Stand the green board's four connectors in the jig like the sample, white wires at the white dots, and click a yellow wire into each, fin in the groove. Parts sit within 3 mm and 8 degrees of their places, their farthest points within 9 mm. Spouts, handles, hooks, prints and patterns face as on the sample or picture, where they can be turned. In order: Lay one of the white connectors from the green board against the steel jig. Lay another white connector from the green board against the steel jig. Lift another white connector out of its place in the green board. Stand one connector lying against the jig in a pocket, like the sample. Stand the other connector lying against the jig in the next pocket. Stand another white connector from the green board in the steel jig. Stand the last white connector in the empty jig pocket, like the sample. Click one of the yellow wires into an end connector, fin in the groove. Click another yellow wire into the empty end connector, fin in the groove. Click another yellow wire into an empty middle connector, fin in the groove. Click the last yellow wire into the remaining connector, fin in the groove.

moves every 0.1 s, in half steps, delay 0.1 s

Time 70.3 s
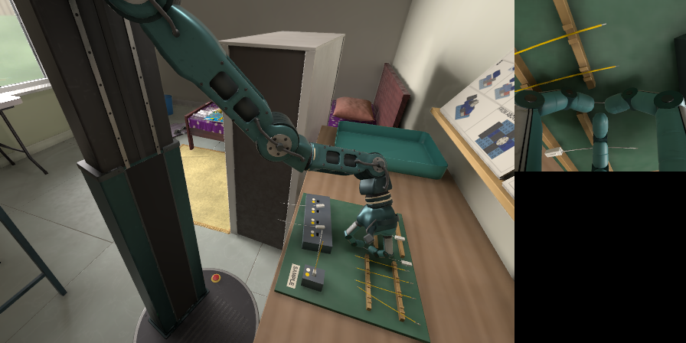C534 R580639363500600500458500591014t500483634i512507633m488507633e512557371

R500512500t500501500i498499500m502499500
Rt500499502i504502503m496502503
hold
hold
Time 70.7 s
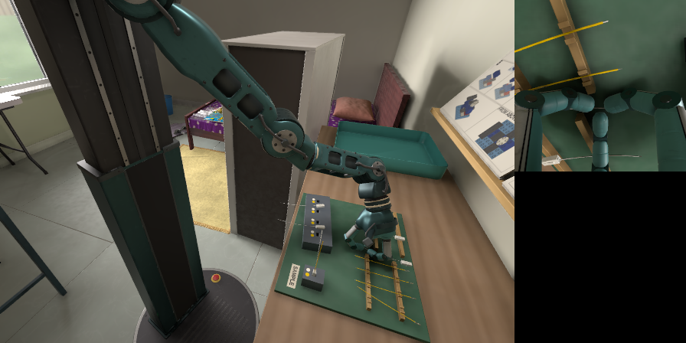C534 R580642363500600500458500591014t500483635i512507635m487507635e514555372

hold
R498504502498500502500t500505500i496498500m504498500
R498506502
Rt500505500
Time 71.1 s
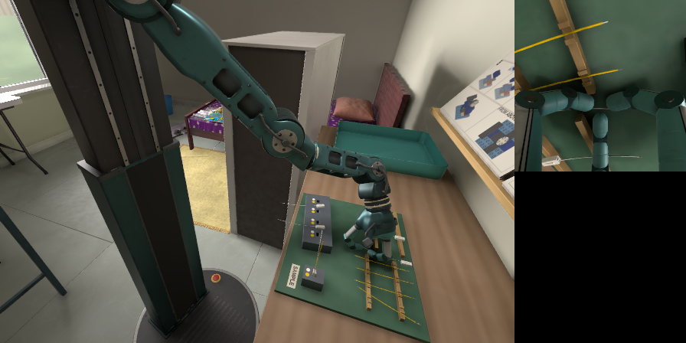C534 R580642363500600499458501591017t500483636i515508636m485509636e514554372

Rt500504500i496498500m504498500
Rt500504501i496498501m504498501
Rt500504501
Rt500504501i496498501m504498501
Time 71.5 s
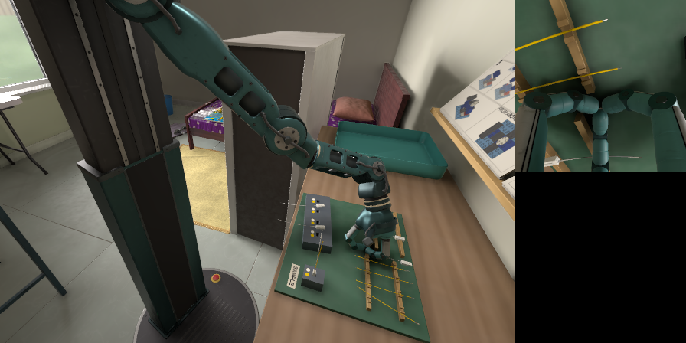C534 R580642363500600499458501591005t500490636i509505636m490506636e515554372

Rt500505500i496498500m504498500
Ri496498500m504498500
Rt500503498i496498498m503498498
Rt500504497i494497496m505497496
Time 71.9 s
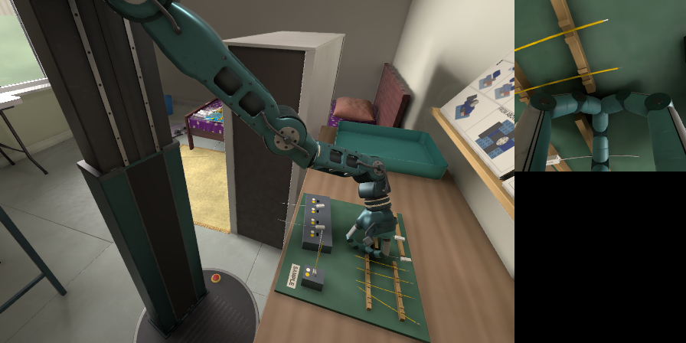C534 R580642363500600499458501591000t500493637i508504637m493504637e515554372

hold
Ri494496496
Rt500504497
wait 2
R498502500502502500500
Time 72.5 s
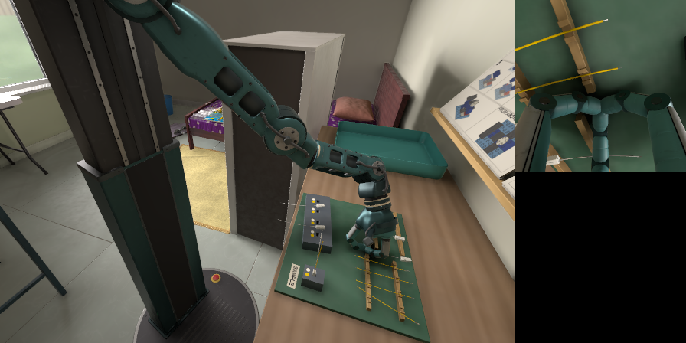C534 R580642363500600499458501591000t500493637i507504637m493504637e515554372

R498498500
R498492500500504502500
R500484500500506500500
R500480500500506500500
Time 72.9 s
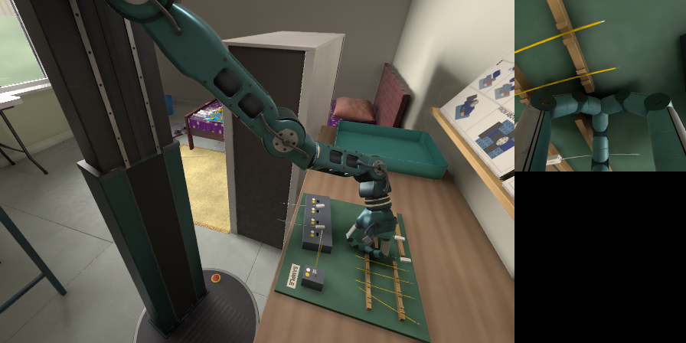C534 R580641363499600500461500592000t500493637i507504637m493504637e514555372

R498482498500504500500
R500488500500502500500
R500496500
hold
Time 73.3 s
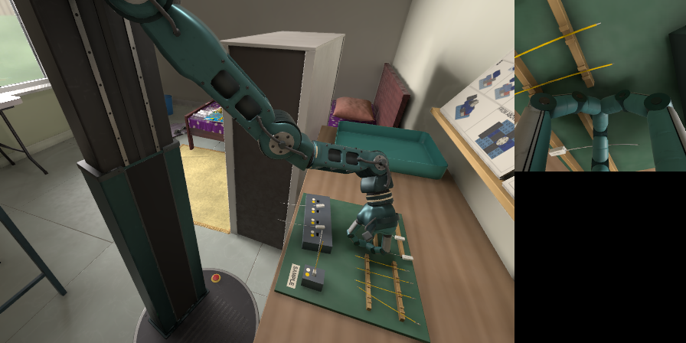C534 R580637363500600500463500593000t500493637i507504637m493504637e512556372

hold
R503498516498504500500
R506498534498508500500
R506500538500508500500
R504502530500506500500
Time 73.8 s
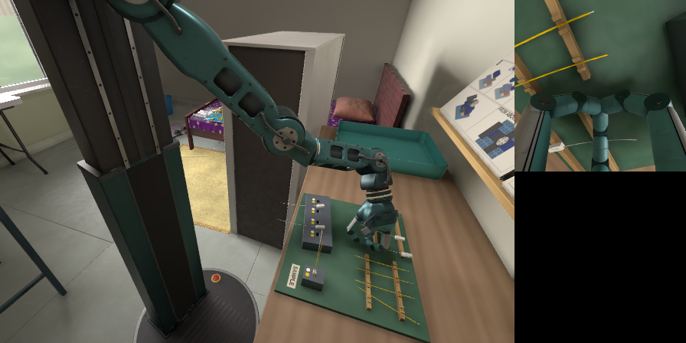C534 R581637367500600499466501594000t500493637i507504637m493504637e515554374

R503506516
R500510504500502500500
hold
R500502500
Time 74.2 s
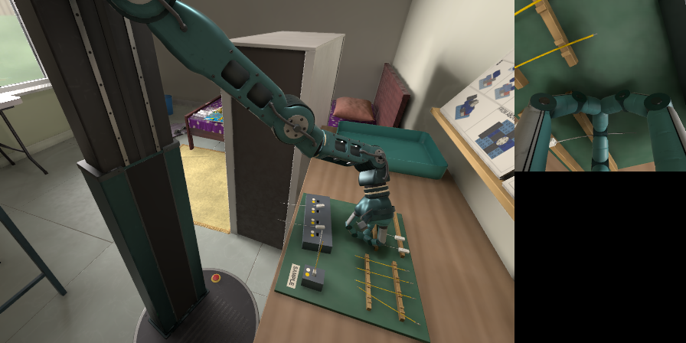C534 R581638371500600499469501595000t500493637i507504637m493504637e519549377

hold
hold
hold
Rt500500498i498499497m502499497
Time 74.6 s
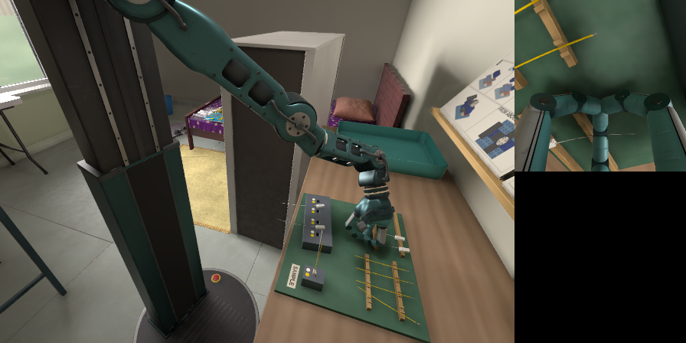C534 R581639371500600499469501595000t500493637i507504637m493504637e520548377

Rt500494499i504502499m495503499
Rt500489500i508505500m491505500
Rt500490501i509505501m491505501
hold
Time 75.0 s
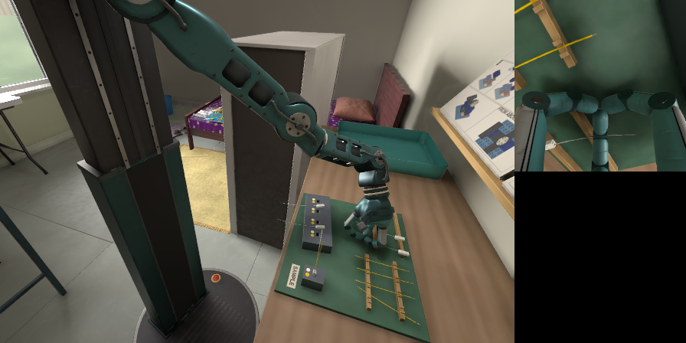C534 R581639371500600499469501595011t500486636i512507636m488507636e520548377

hold
hold
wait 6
R500496500e500494500
R500482500e500482500
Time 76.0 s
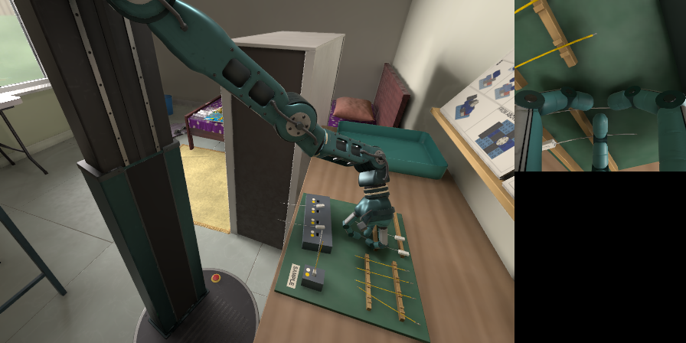C534 R581639371500600499469501595020t500482637i516509637m484509637e520548377

R500464500e498470500
R498454500e490468499
R498450500e488470499
R498452500e492468498
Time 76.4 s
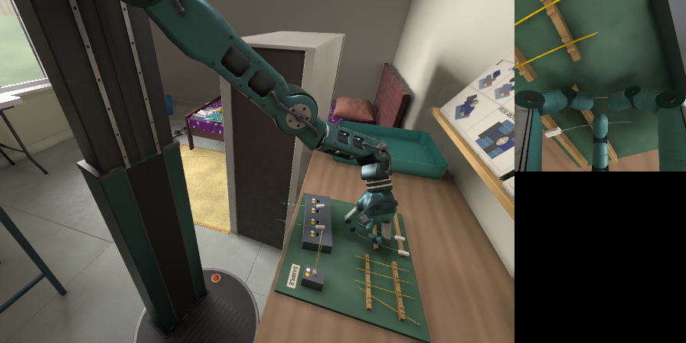C534 R582632371500600499469501595020t500482637i516509637m484509637e519543377

R498464500e504454502
R500482500e516450503
Re512472503
R500500500
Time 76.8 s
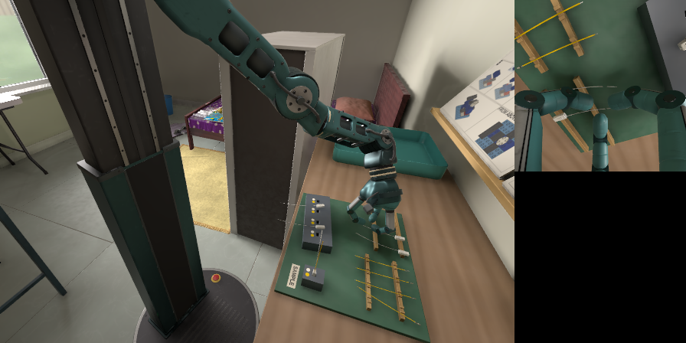C534 R581624371500600499469501595020t500482637i516509637m484509637e520534377

hold
hold
hold
Rt500496504i503502504m496502504
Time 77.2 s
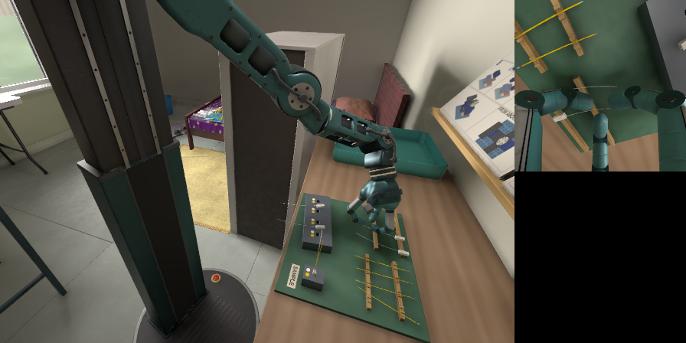C534 R581624371500600499469501595020t500482637i516509637m484509637e520534377

Rt500480513i517510513m482510513
Rt500459517i538522518m461522518
Rt500448512i548528512m452528512
Rt500454503i541524503m459524503
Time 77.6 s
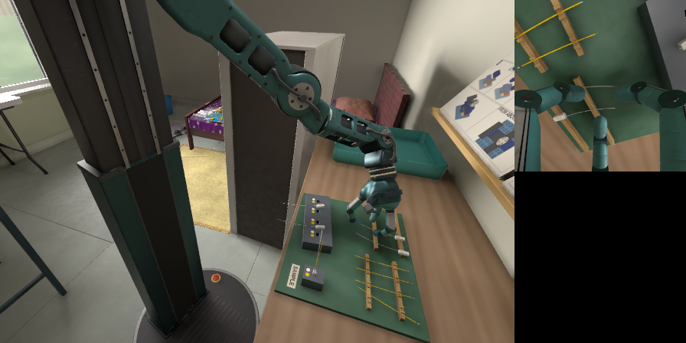C534 R581624371500600499469501595057t500463650i532518650m468518650e520534377

Rt500471498
hold
hold
Rt500502500i498499499m502499500
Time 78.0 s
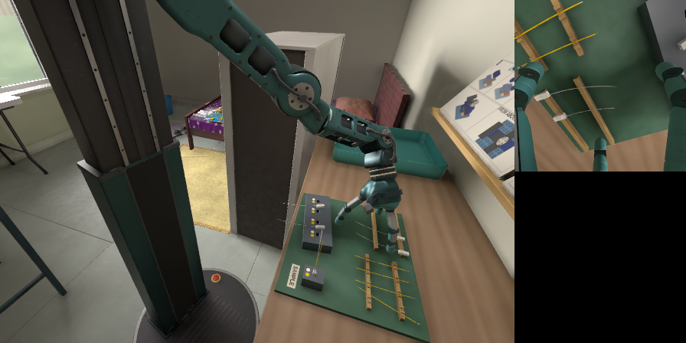C534 R581624371500600499469501595148t500416653i572541653m428542653e520534377

Rt500510502i493496502m508495502
Rt500513503i480488505m520488505
Rt500513503i480488505m520488505
Rt500510501i480488503m520488503
Rt500508501i480488501m520488501
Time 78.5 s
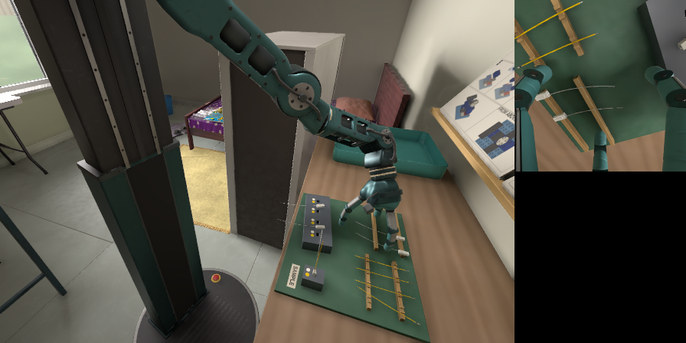C534 R581624371500600499469501595126t500426655i561535656m439535656e520534377

Rt500507500i480488500m520488500
Rt500508499i480488498m520488498
Rt500508499i480489496m520489496
Rt500510498i481489495m519489495
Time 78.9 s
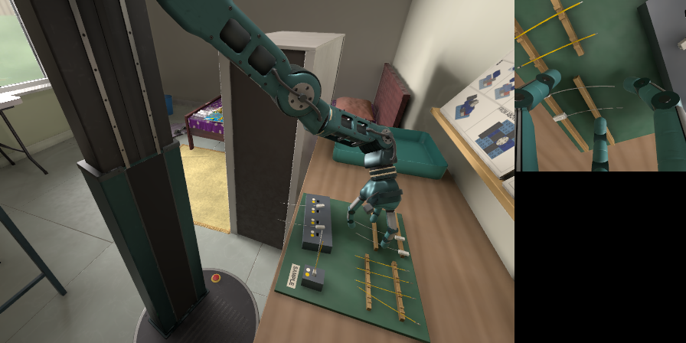C534 R581624371500600499469501595082t500437656i537521658m463521658e520534377

Rt500511497i486492496m514492496
hold
R498500500500498500500
R486500503498494498500
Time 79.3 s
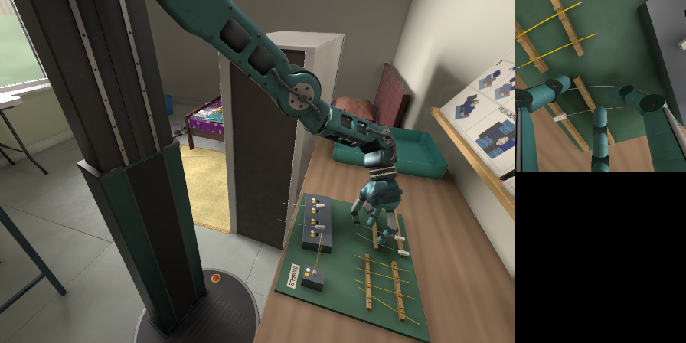C534 R581624371500600499469501595042t500450653i516509653m484509653e520534377

R470500506496488496500
R462500506496484496500
R460498506496484494500
R446498509494478492500
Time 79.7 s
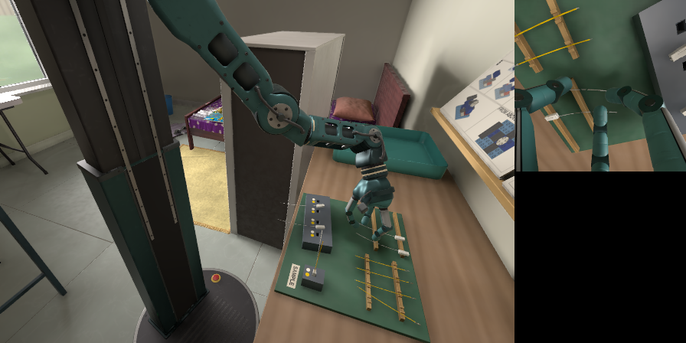C534 R577624372502600497461504592037t500452652i514508653m486508653e508545376

R425498514489468491500
R411498515487462489500
R403496518487458489500
R399496518487456487500
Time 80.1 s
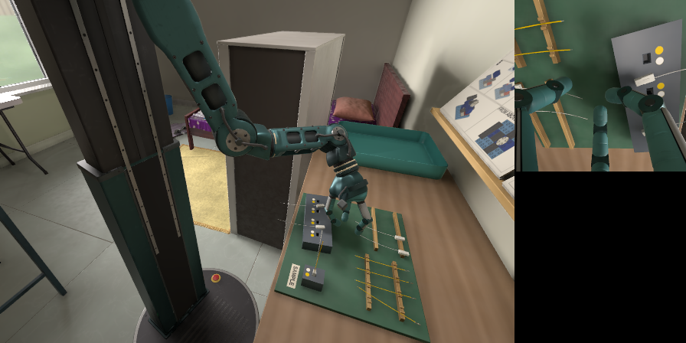C534 R564624374509599492446511583037t500452652i514508653m486508652e484558373

R399496518487456487500
R399498516487456489500
R401498518489456489500
R411498517489460489500
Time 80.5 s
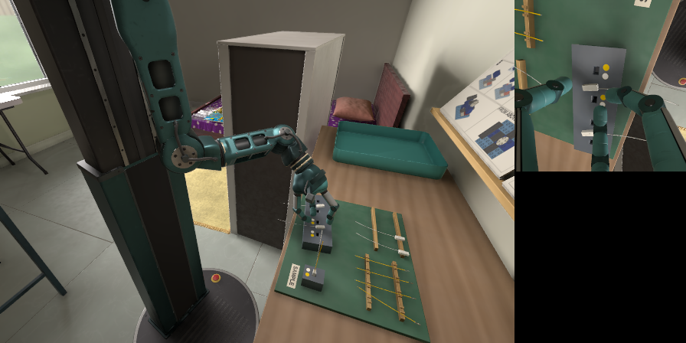C534 R540622378523596486422527557037t500452652i514508653m486508652e456562364

R427500512491466490500
R452500507494478494500
R478500503498490498500
hold
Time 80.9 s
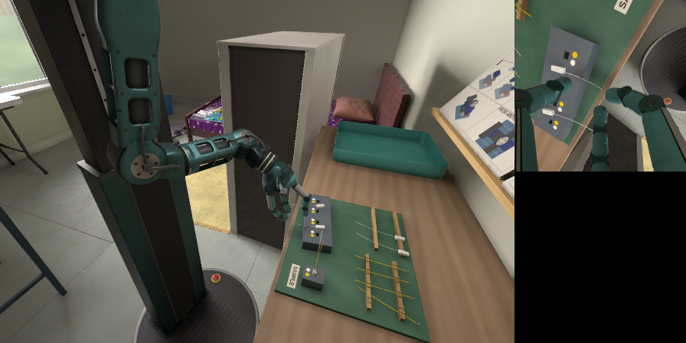C534 R525622381533594487413535535037t500452652i514508653m486508652e442560351

hold
hold
hold
R498520502
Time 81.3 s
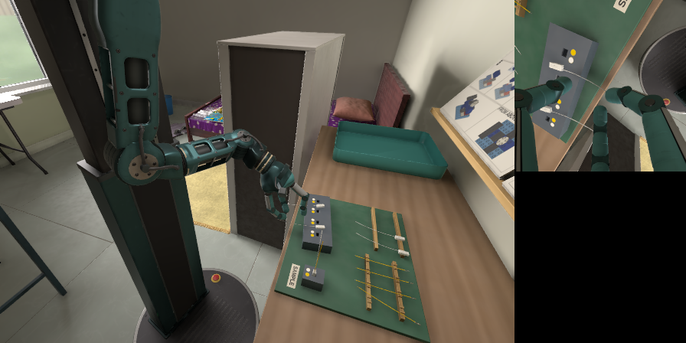C534 R524622381533593487413536533037t500452652i514508653m486508652e442560351

R498538502
R500540502
R500532502
R500522502
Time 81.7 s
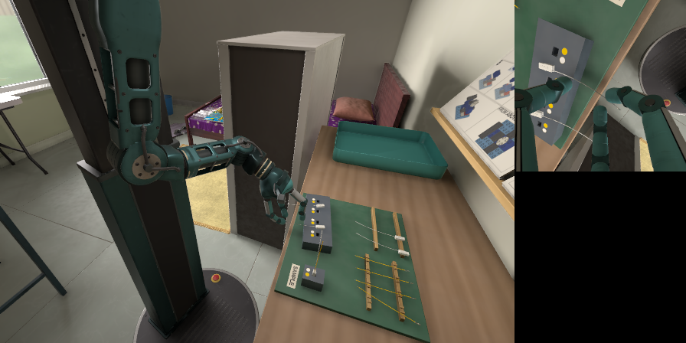C534 R524628381533593487413536533037t500452652i514508653m486508652e443560352

R500514500
R500508500
hold
R500500500
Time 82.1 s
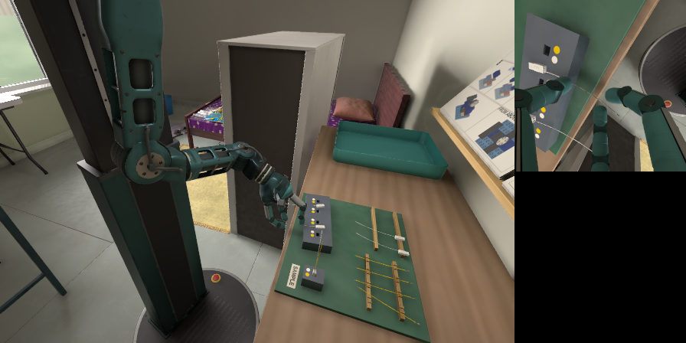C534 R524632381533593487413536533037t500452652i514508653m486508652e444561352

hold
Rt500503500i497499500m502499500
R500500498502498500500t500505500i496497500m504497500
R500498498
Rt500505500i495497500m505497500
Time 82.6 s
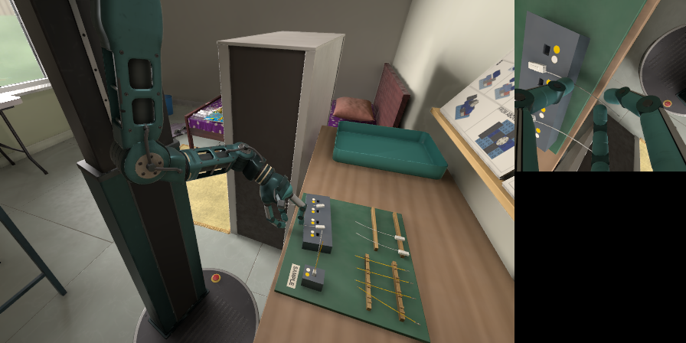C534 R524632381533593488412535533031t500456652i512507653m488507653e444561352

Rt500505500i495497500m505497500
Rt500505500i495497500m505497500
R500498500t500505500i495497500m505497500
R500486500t500505500i499500499m501500499
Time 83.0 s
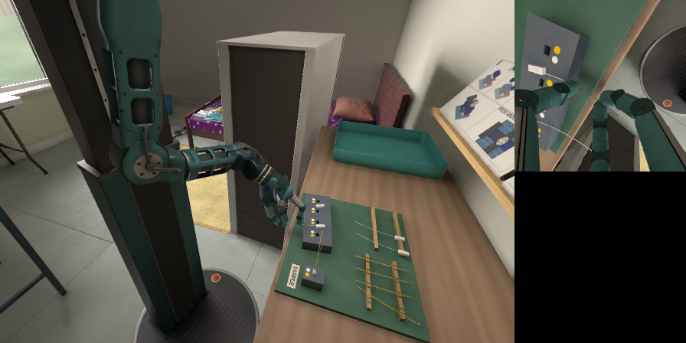C534 R524631381533593488412535533021t500461652i507504653m493504653e444560352

R500474500t500505500m500500499
R502468498t500505500
R504466498500500502500t500505500
R510460497t500505500
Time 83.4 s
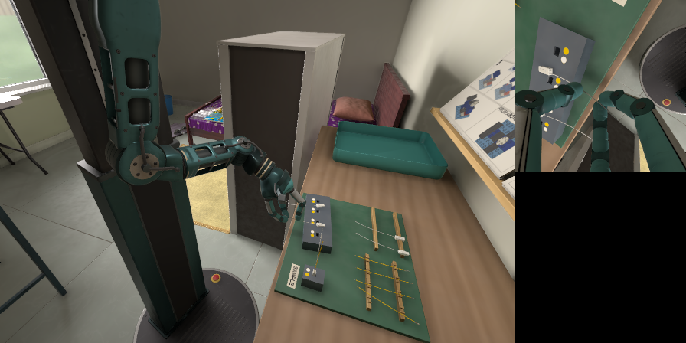C534 R524627381533594488412535533016t500467652i507504652m493504653e442560351

R516454495500500502500t500505500
R521452491502500504500t500505500
R527452488t500505500
R531456488500500502500t500505500
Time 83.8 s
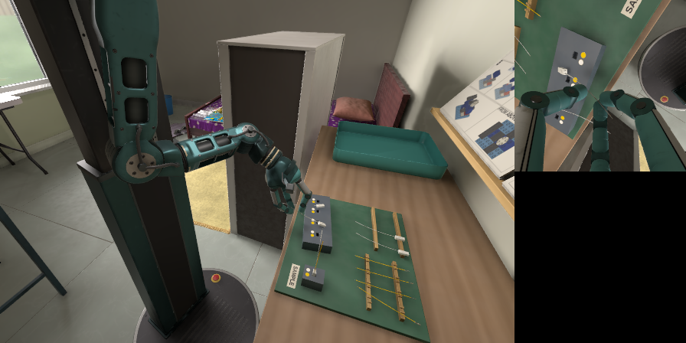C534 R528616380531594489411533533012t500473652i507504652m493504653e441560352

R531462488500500502500t500505500
R533468488500500502500t500505500
R535470488t500505500
R537474488t500505500
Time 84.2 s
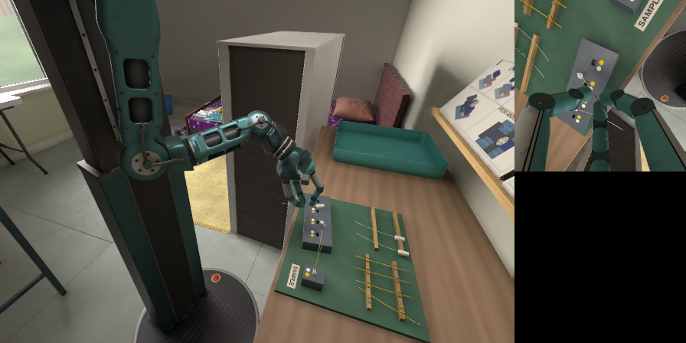C534 R534609377530595490411531533008t500479652i507504652m493504653e443561357

R535480486t500505500
R525488488t500505500
R518492493500500500500t500505500
R508496498t500505500
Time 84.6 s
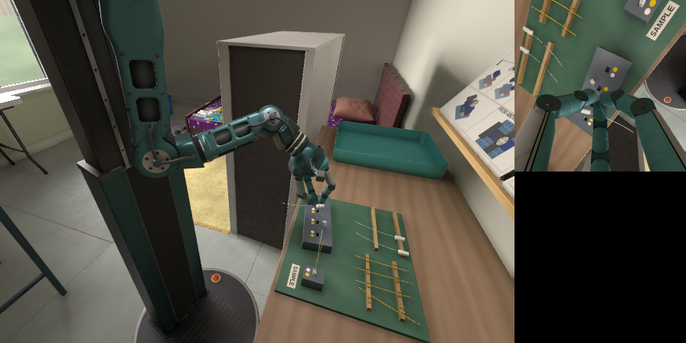C534 R541604375529595490411531533004t500486652i507504652m493504653e448562360

R500494500t500505500
R494488502t500505500
R488482505t500505500
R479478509t500501500m501499500
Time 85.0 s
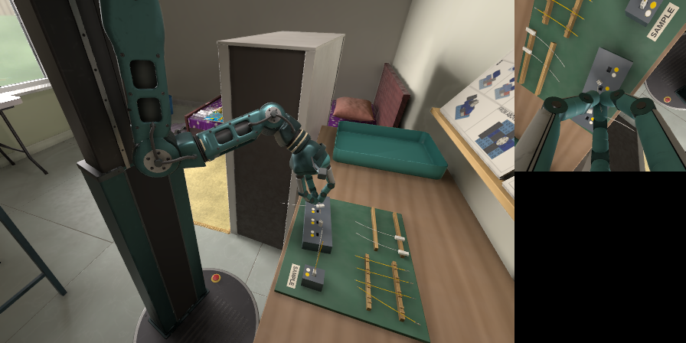C534 R541602375529595490411531533000t500491653i507504652m493504653e448562361

R471478510t500503498i495497498m506497497
R478486507t500505496i491495495m511494494
Rt500507495i490495494m510494493
Rt500507496m509495494
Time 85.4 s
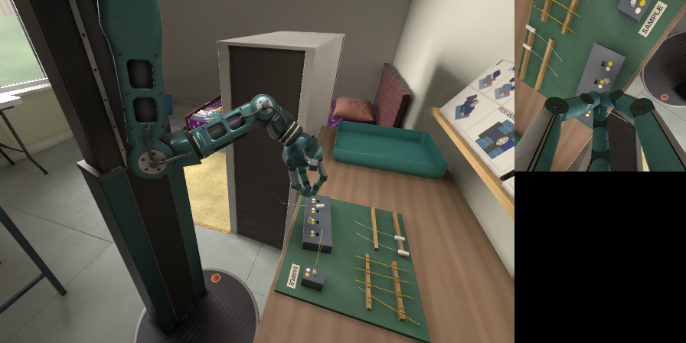C534 R537598376530595490411531533000t500492652i506503652m494503652e446562359

Ri492496495m508496495
hold
hold
R504500498500516502500
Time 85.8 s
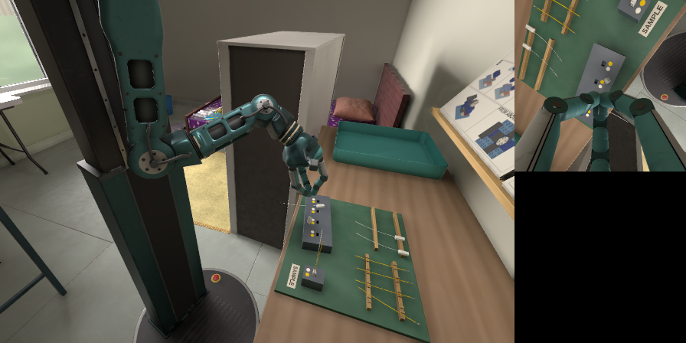C534 R537599376529595490411531533000t500492652i505503651m495503651e446562359

R510500495498532502500
R512500497498538502500
R512500497498538504500
R512498495498538504500
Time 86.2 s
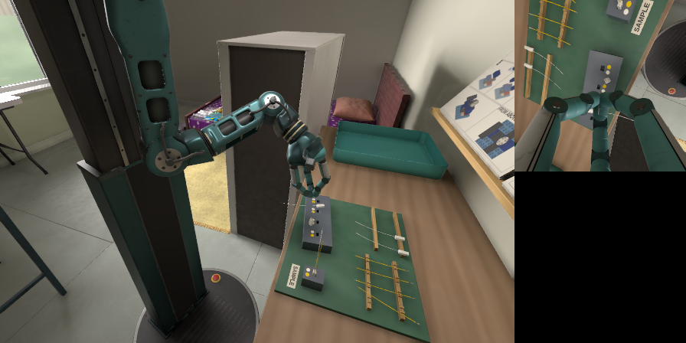C534 R538599375525595483420530552000t500492652i505503651m495503651e452562362

R512498495498538502500
R512500495498538502500
R512500495498538504500
R512500495498538504500
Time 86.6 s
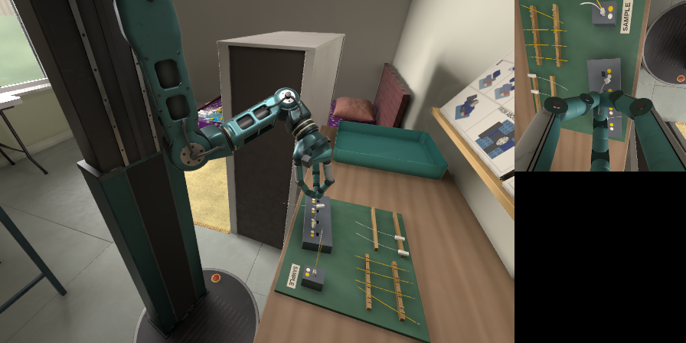C534 R541599374517596476437529572000t500492652i505503651m495503651e463562368

R512500495498536504500
R512500495498536504500
R510500495498538502500
R510500495498540502500
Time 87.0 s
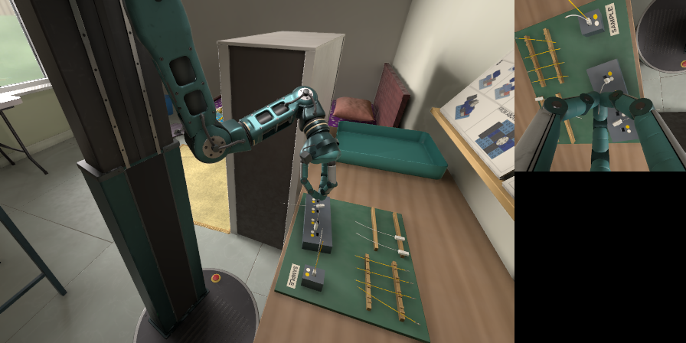C534 R543599373507596471459529586000t500492652i505503651m495503651e473560373

R510502495498540504500
R510508497500526502500
R510516497
R506512498500500500500
